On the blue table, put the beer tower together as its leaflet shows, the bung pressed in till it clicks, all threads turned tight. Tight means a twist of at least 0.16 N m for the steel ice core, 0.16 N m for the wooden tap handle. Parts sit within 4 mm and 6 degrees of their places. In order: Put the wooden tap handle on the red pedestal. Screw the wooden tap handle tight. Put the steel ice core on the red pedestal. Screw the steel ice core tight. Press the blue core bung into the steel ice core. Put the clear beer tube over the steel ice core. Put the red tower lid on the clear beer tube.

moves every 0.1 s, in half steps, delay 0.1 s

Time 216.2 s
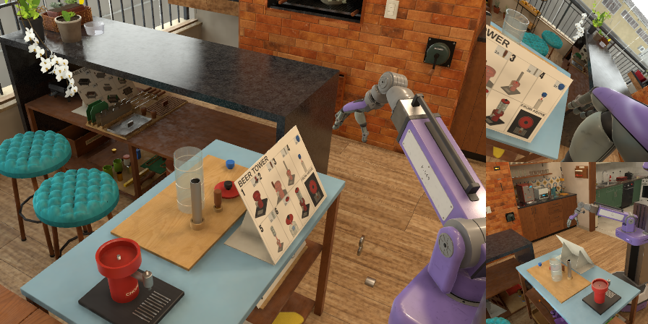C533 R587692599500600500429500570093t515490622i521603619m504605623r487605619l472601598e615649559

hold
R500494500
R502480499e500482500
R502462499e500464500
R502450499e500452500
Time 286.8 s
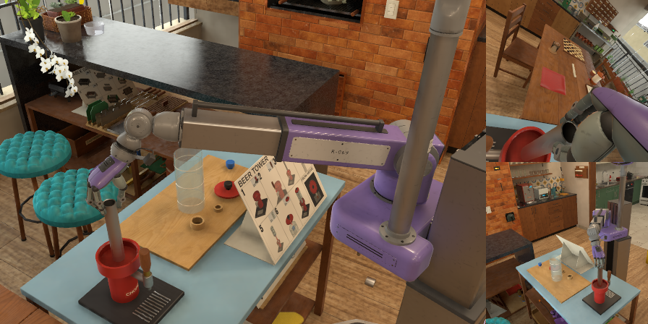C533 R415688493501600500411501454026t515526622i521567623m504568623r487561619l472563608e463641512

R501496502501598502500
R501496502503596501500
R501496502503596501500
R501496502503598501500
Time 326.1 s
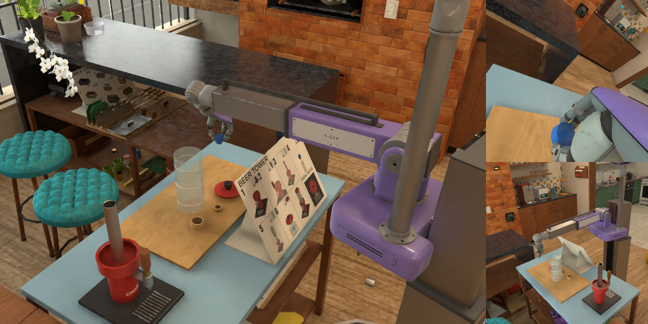C533 R475725650493600495582509556028t516524621i522567623m504568624r488559619l472562608e479673621

R437434436500466500500
R437440433501468502500
R440444429501468502500
R440444426498468501500
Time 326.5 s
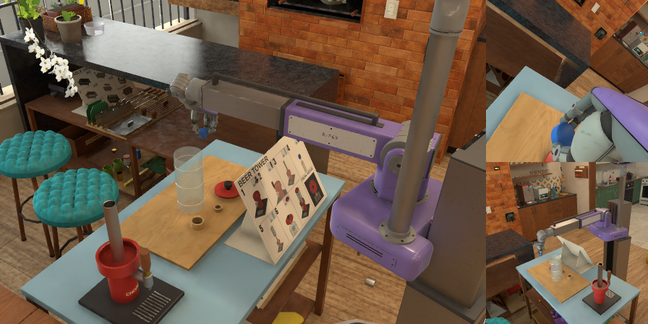C533 R461711636495600494566508575028t516524621i522567623m504568624r488559619l472562608e471661606

R441450424498468501500
R442452421500466500500t501521494m500489496
R445456419500466500500
R448456415499468503500
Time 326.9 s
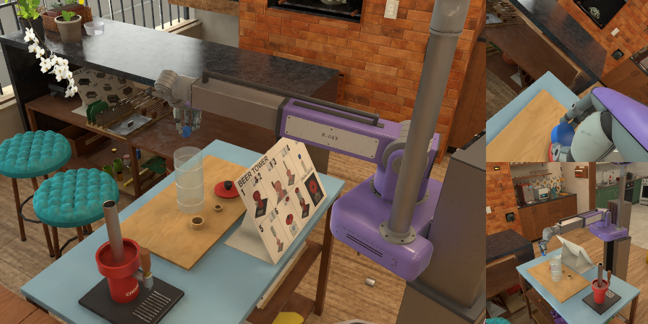C533 R447701618497600492545508589028t516524622i522567623m504568624r488559619l472562608e464652589

R449458414499468503500
R450460411498468501500
R453462409498468501500
R456464405498466501500
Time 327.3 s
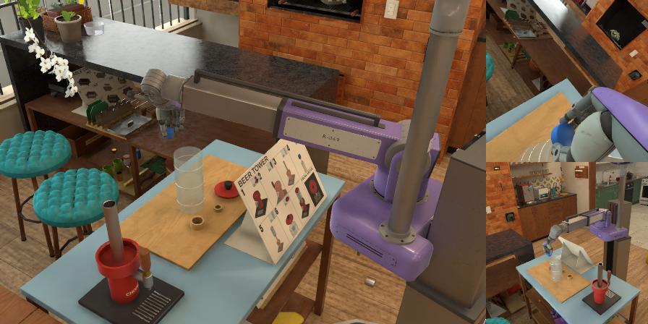C533 R436692599499600492522508597028t515524622i522567623m503568624r488559619l472562608e459644571

R460464405500466500500
R462466404500468500500
R462468401498468501500
R467470401499468503500
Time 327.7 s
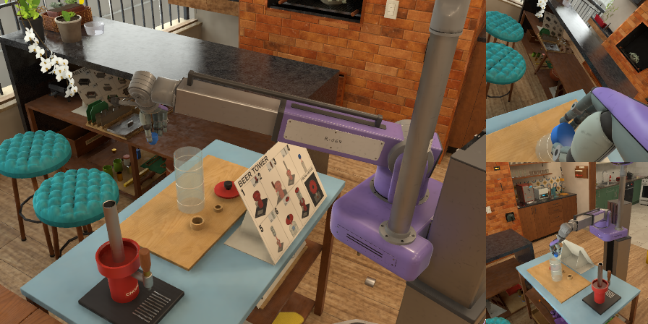C533 R426685578501600492497508600028t515524622i522567623m503568624r488559619l472562608e455638553

R471470400499468503500
R472472397498466501500
R477474397498466501500
R481476397498468501500
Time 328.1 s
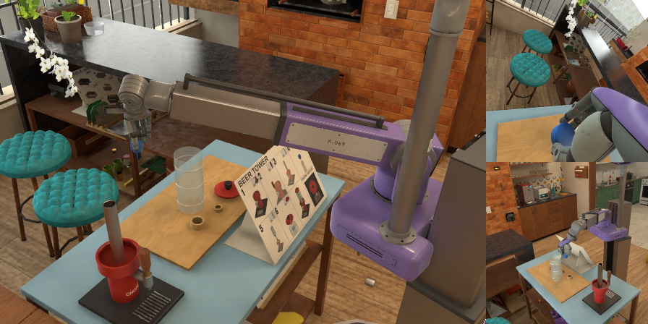C533 R419679555503600492472508596028t515524622i522567623m503568623r488559619l472562608e454632535

R483476396500468500500
R484478395500468500500
R488480392498468501500
R493482389498466501500
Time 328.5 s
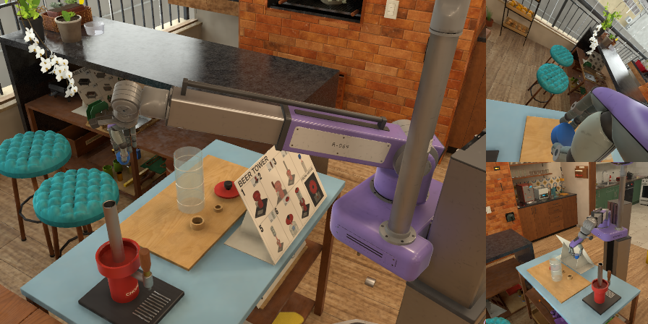C533 R415675532505600494450508586028t515524622i522567623m503568623r488559619l472562608e455628518

R496486390498466501500
R498488391498468501500
R502494396498468501500
R505500401498470501500
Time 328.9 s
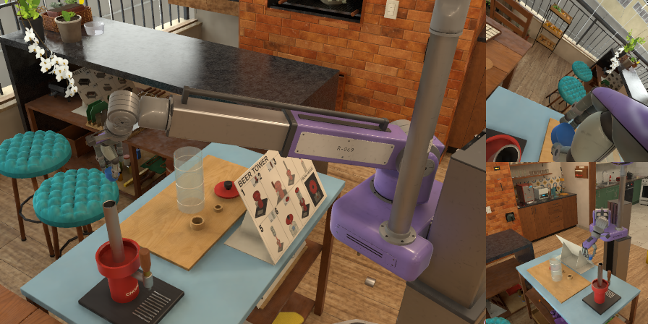C533 R414672508506600495430508571028t515524622i522567623m503568623r488559619l472562608e457626500

R507510423500476500500
R506518452500482500500
R504512479
R502502496497498499500
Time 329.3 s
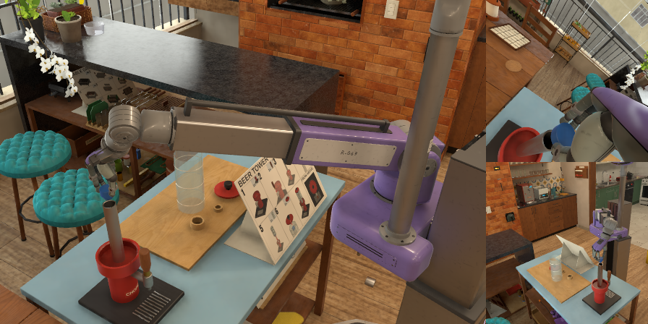C533 R414675493507600496419508558028t515524622i522567623m503568623r488559619l472562608e460628489

R503498501
hold
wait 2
R502498503
hold
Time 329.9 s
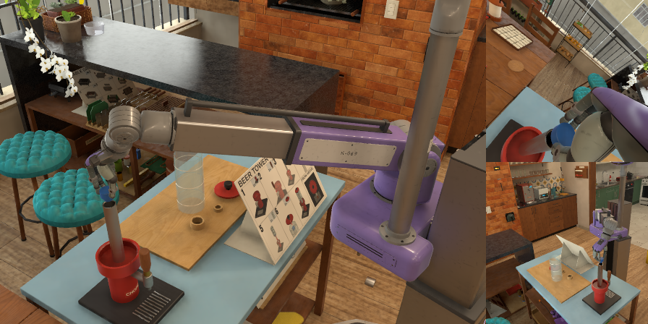C533 R415675493507600495419509558028t515524622i522567623m503568623r488559619l472562608e460628488

R502498503
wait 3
R501500502
R501504502
R501506502
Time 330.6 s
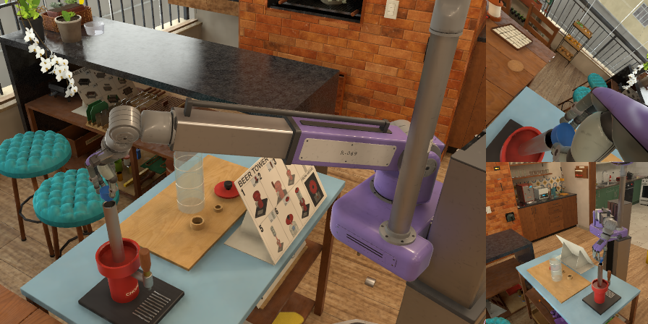C533 R415676493507600495419509558028t515524622i522567623m503568623r488559619l472562608e460629489

R501506502
R501506502i498485496m501489496
R501506502
R503506501
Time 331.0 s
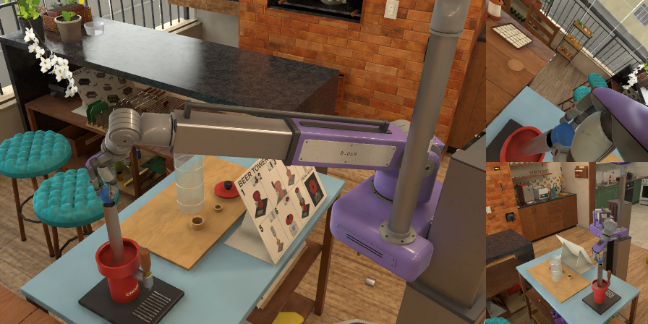C533 R414677493507600495419509558028t515524622i522567623m503568623r488559619l472562608e460630489

R503506501t500515496i499490498m501492497
R503506501
R501506502
R501504502
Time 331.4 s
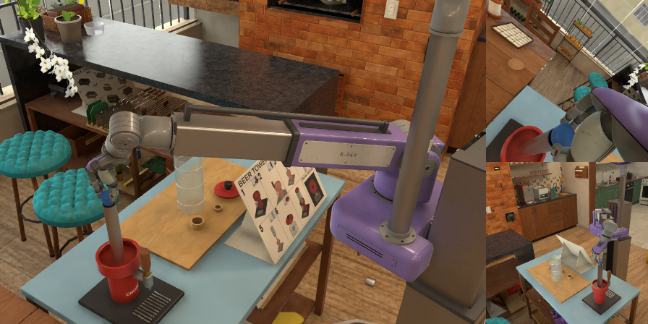C533 R414679493507600495419509558029t515523622i521567623m504567623r488559619l472562608e460632489

R503504501
R503506501
R503506501t500517496
R503506501t500517495
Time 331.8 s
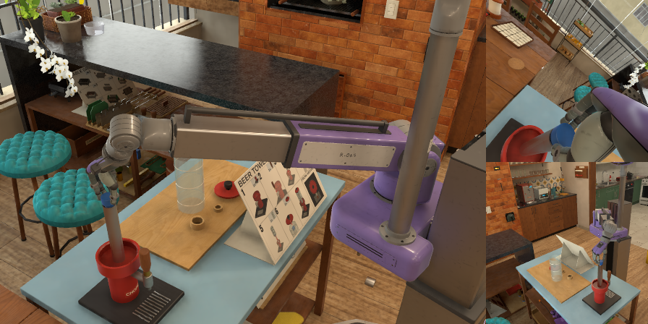C533 R414681493507600495419509558029t515523622i521567623m504567623r488559619l472562608e460633489

R503506501t500518495i500489498
R501506502
R501506502t501519494i500488497
R501508502t501521493i499487497m501491497
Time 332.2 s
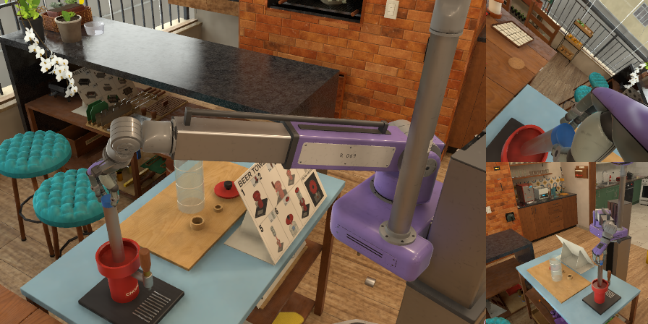C533 R414682493507600495419508558029t515523622i521566623m504567623r488559619l472562608e460634489

R501498502t501523493
hold
hold
Rt502523493
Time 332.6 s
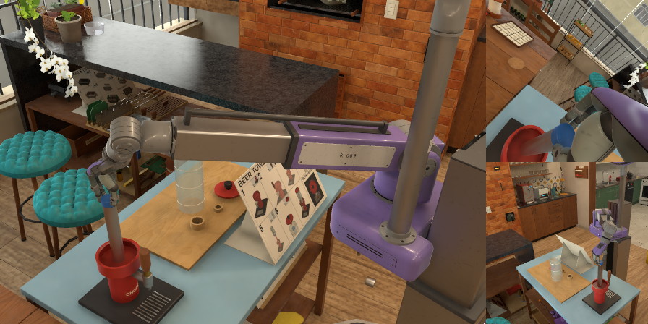C533 R414682493507600495419509558029t514523622i521566623m504567623r488559619l472562608e459634489

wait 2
R503500501t504533487i499480494m501487495
R503504501t505540481i499476492m501485494
R501506502t505542480i499474492m501483494l500499500
R501508502r500499500l500498500
R501510502m500483494
R501514502t505538483i498476492
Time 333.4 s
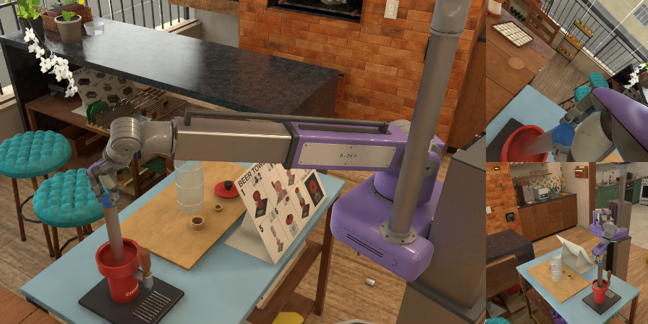C533 R414682493507600496419508558027t515524622i522566623m505568623r488559619l472561608e460635489

R501516502t504534486i498478493m500484494
R501518502t504530488i498480494m501485495
R501520502t504529489i499482495m501487496
R502522503m501488496
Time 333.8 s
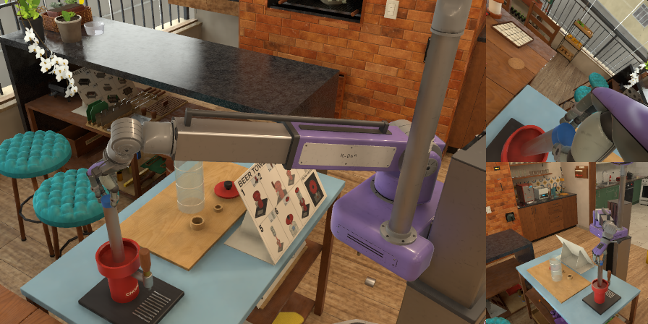C533 R414683493507600496419508558028t515524622i522566623m504567623r488558619l472560608e459635489

R502524503
R499500503500500500500t503531488i498482495
Rt503533488i498481495m500488496
R501502502
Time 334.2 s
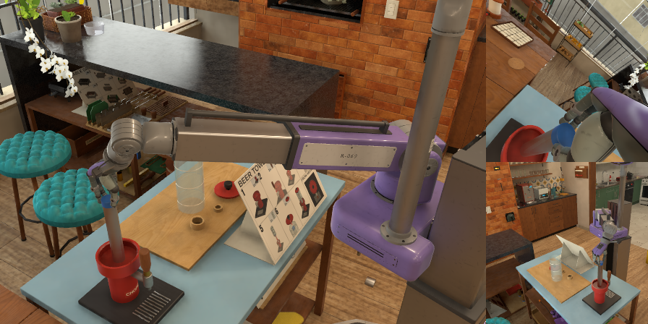C533 R414683493507600496419508558028t515523621i522565623m504567623r488558619l472560608e459635489

hold
Rm501487496
hold
R501498502t504532488i498482495
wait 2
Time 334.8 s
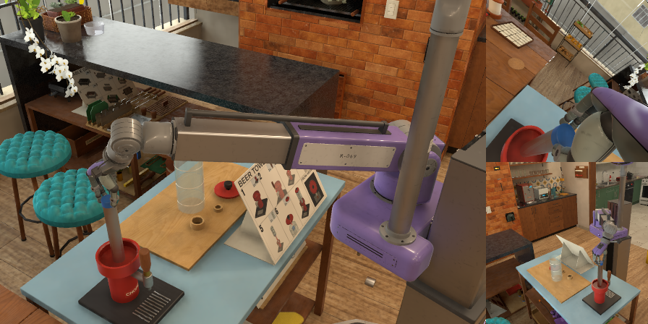C533 R414682493506600496419508558028t514523622i521565623m503567624r488558619l472560608e460635488

hold
Rt503528490i500484496m501489496
R502500503t501512498i500493499m501496499
R502502503t500499500i499500500m500501500
R504502502499500498500i499501500r500501500l500501500
R503502501m500501500r500502500l500502500
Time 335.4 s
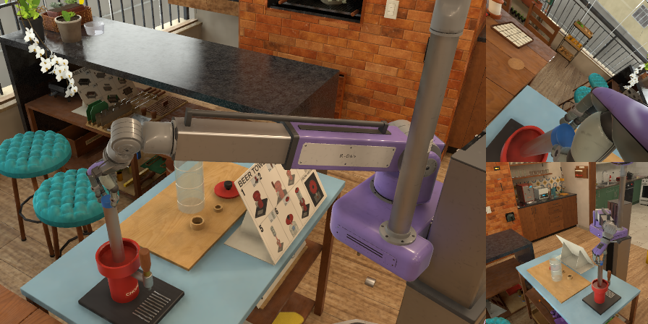C533 R414683493506600496419508558030t515522622i521566623m503567624r488558619l472560608e460635489

Rt500500499i500501500m500501500
Rt500498500i500502500m500502500r500503500l500503500
Rt500496499i500507499m500507499r500507500l500506500
Rt500494500i500511499m500509499r500509500l500509500
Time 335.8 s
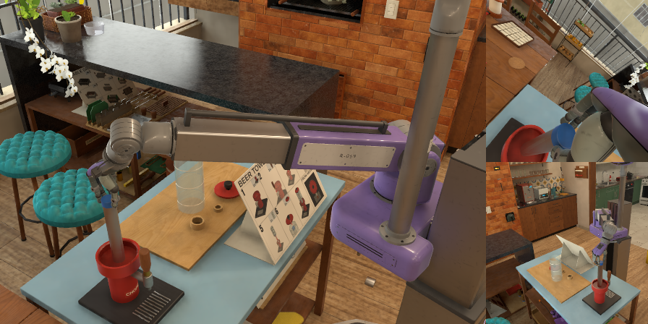C533 R414683493507600495419508558034t515520622i521568623m503569624r488561619l472562608e460635489

Rt500493500i500511499m501510499r500513500l499517499
Rt500492501i500510500m501509500r500517500l501514498
Rt500496501r500513500l501510498
Rt500499500m500503500r500509500l501507498
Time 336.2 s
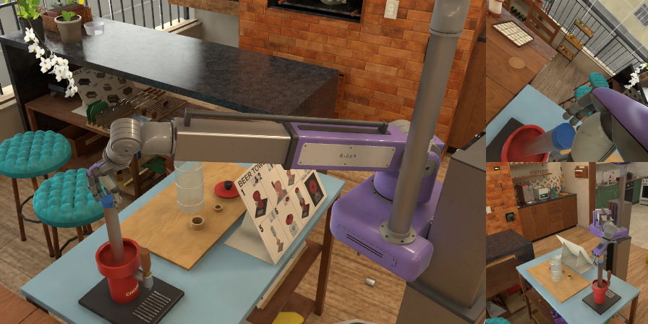C533 R414683493507600495419508558052t515513622i521580623m504580623r488575620l472578607e460635489

Rl500503499
Rl500501500
R502480503
R503460505t500499500i500501500m500502500r500501500l500501500
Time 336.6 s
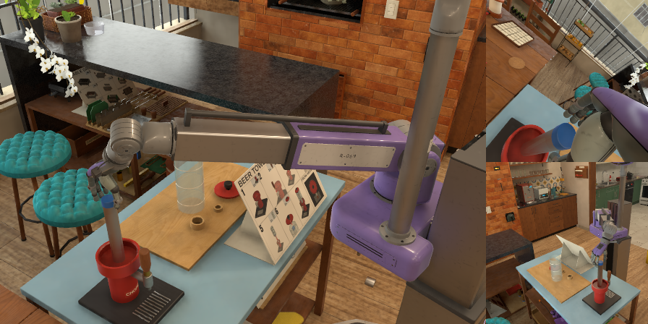C533 R414683493507600495419508558056t515512622i521584623m504583623r488584620l473583606e460635489

R505456523t500495500i500504500m500505500r500505500l500505499
R506462548501498502500t500492501i500508500m500508500r500508500l499509497
R508474577501496502500t501489500i500510499m500510500r500511500l499510496
R513486598501494502500t501489500i500510498m500511500r500511500l500509496
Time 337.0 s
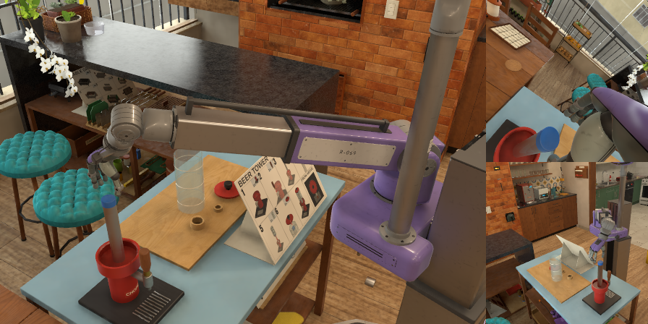C533 R415675498507600496418508557065t514508622i521588623m504587623r488588620l473588605e460628493

R518496606501494502500t500488500i500510498m500512500r500511500l500508496
R521502607501496502500t500489500i500510497m500511500r500511500l500508496
R524506607501496502500
R526510604501496502500
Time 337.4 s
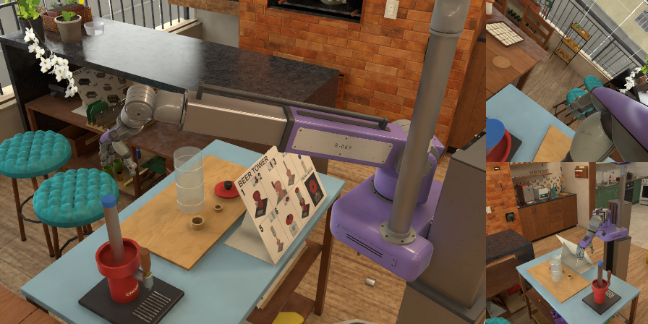C533 R418674520506600496416507554092t515494622i521600620m504601623r488602620l472599600e465628513

R531512603501496502500i500501500
R533514604501494502500
R537516602502494503500
R541518597
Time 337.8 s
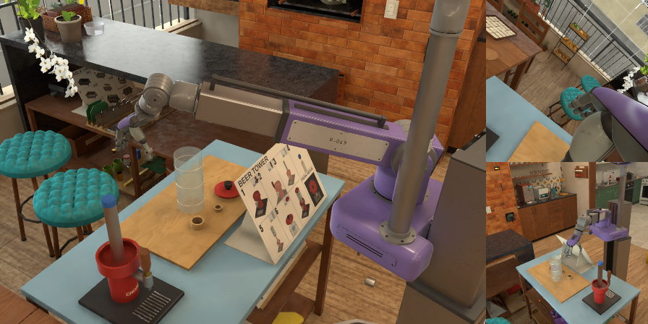C533 R424677543505600497414506550093t515490622i521604619m504605623r488606620l472602598e472631533

R545520597501496502500
R546524598501494502500
R549526594501496502500
R551526591503496501500
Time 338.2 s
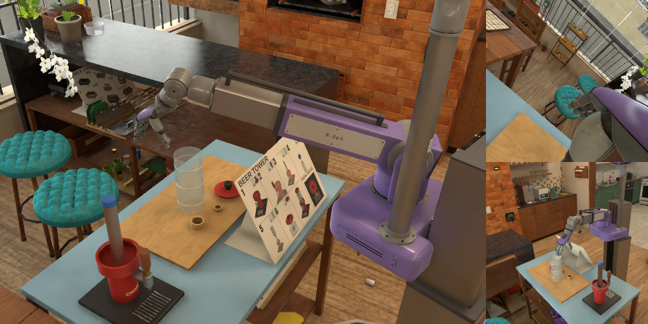C533 R432682565503600498412504547093t515490622i521604619m504605623r488606620l472602598e482636552

R555530589503496501500
R557534585502496503500
R556540580501496502500
R554544572501496502500
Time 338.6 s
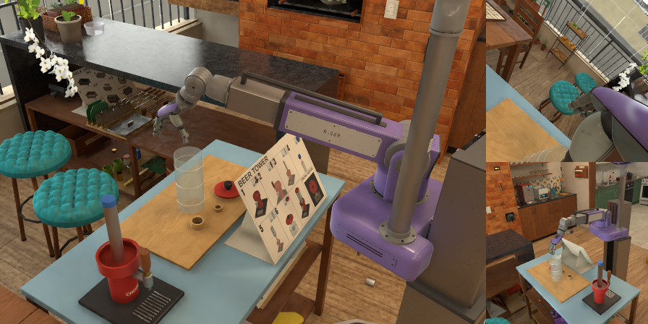C533 R444689584502600499410502544093t515490622i521604619m504605623r488606620l472602598e493643568

R544546555501496502500
R529540532
R515526512
R506508506
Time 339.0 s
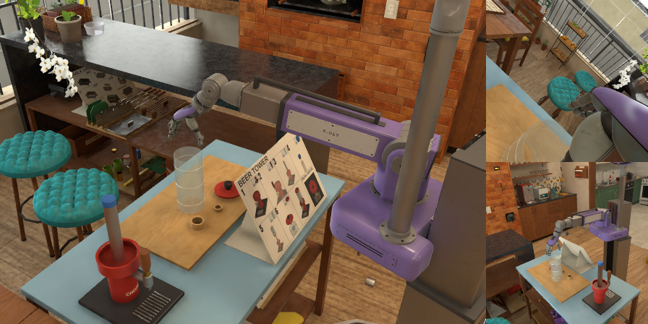C533 R452699596501600499409501541093t515490622i521604619m504605623r488606620l472602598e502651578

hold
hold
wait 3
R503496498
hold
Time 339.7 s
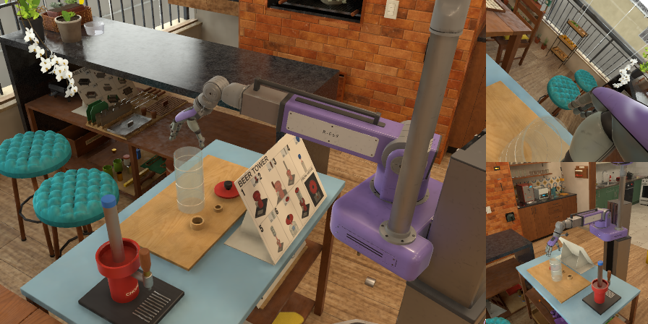C533 R453700597501600499409501542093t515490622i521604619m504605623r488606620l472602598e502652578

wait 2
Ri500501500
Rt500494499i500507497m500504498r500501499
Rt497484495i500517490m500512493r500507496l499504498
Rt500477487i500522485m500519487r500517490l498511492
Rt501480486i500519484m500519486r500520486l497518484
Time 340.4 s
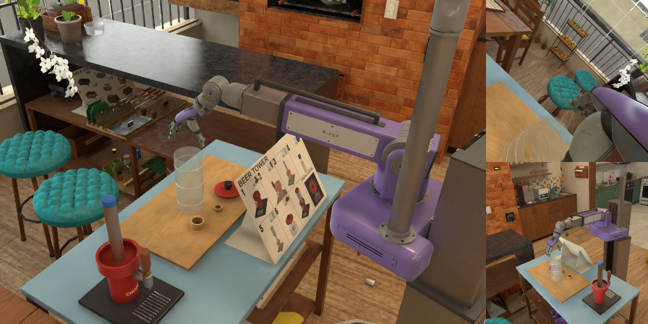C533 R453700596501600499409501542093t514484621i521611616m504609621r488608619l472602598e502652578

Rt500486487i500511489m500516486r500518485l497517482
Rt500493493i500505493l499511488
Rt500497496
Rr500503496l500502496
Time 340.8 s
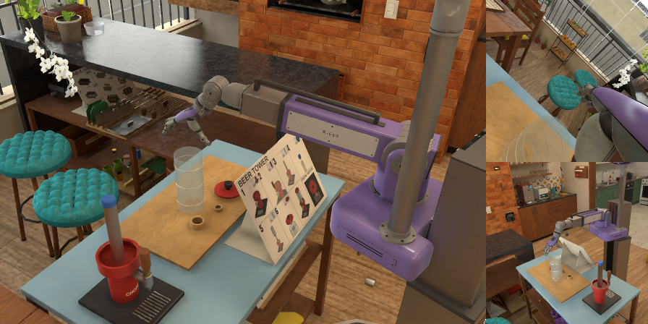C533 R453700596501600499409501542093t514464607i521630600m504630604r488630603l468622580e502652578

R503506501t500501500i500495504m500497503r500493505l501497503
R503522501t500506504i500492508m500493507r500490508l502494507
R501536502501498502500t500509507i500489510m500490509r500488510l503491510
R501544502t500510508i500490508m500489509r500496504l502494507
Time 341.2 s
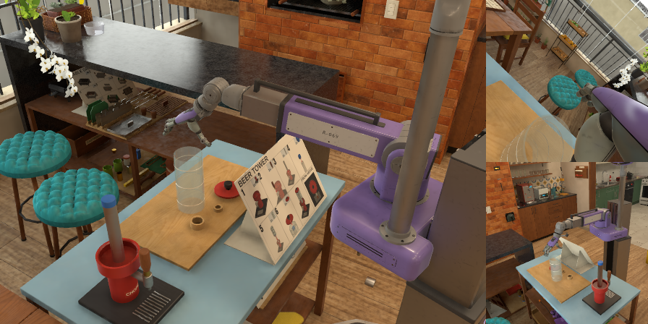C533 R453703596501600499409501542093t515465606i521626603m504629606r488626605l469620582e502654578

R503546501t500509507i500495504m500495504r500496503l500500501
R503538501t500502502i500497502m500496503l500499501
R503530501t500504502i500496503m500496503r500495503l500496504
R503526501t500506502i500493505m500492505r500493505l501492507
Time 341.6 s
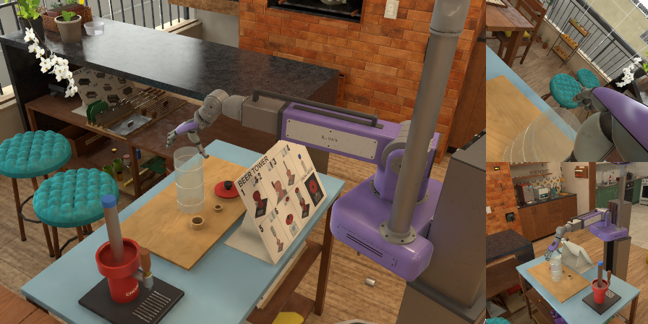C533 R452712597500600500409500541093t515475615i521618610m504620614r488619611l471616587e502662578

R503520501t500510503i500490506m500490506r500490506l501491508
R503508501t500509504i500489506m500489506r500489507l500490507
R503500501t500509505i500489505m500489504r500489504l500491506
Rt500507504i500490504m500489502r500489502
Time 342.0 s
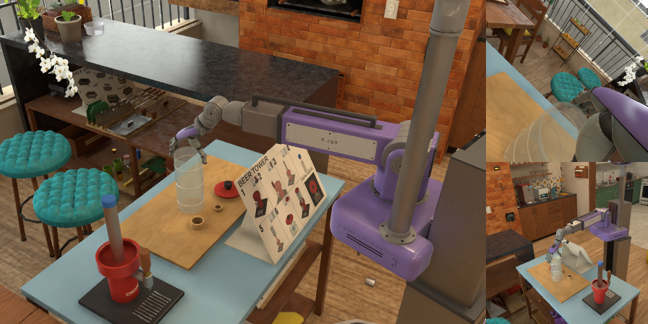C533 R452717597500600500409500541093t515483618i521607617m504609620r488609617l472606596e502666578

Rt500506502i500502499m500492501r500495500l500495503
Rt501504500i500498500m500497501r500497500
Rt501514501i500491502m500496501
Rt502526502i500483504m500491501
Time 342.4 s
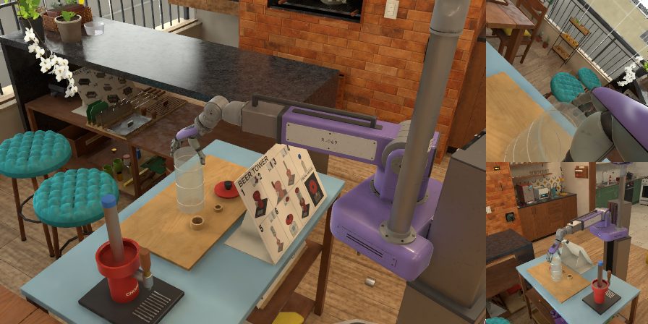C533 R452717597500600500409500541093t515489621i521605618m504600623r488600619l471598600e502666578

Ri499484504m500490501
Rt501528502i499477505m500482500r500498500l500499501
R503492501t500532501r500495500l501496502
R503478501m501484499r500493500l501495502
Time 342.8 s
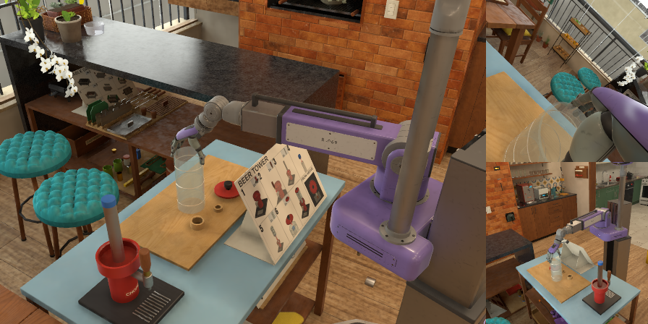C533 R452717597500600500409500541093t516491622i521602619m503598623r488598620l471597601e502666578

R503460501t500534501i499479504m501487499
R503450501
R503454501t499534501i499478504m501487500r500496500
R502472499
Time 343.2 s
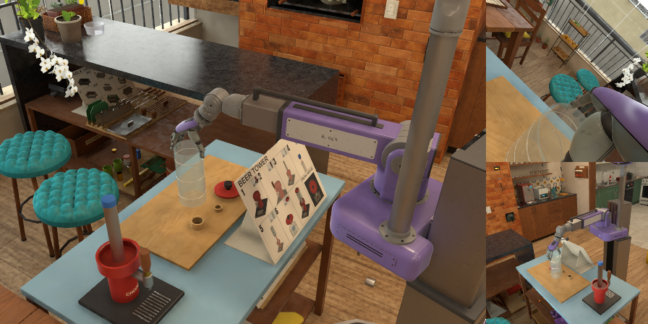C533 R452709597500600500409500541093t516490622i521602619m503598623r488594619l473592603e502660578

hold
R503496501r500495501
hold
hold
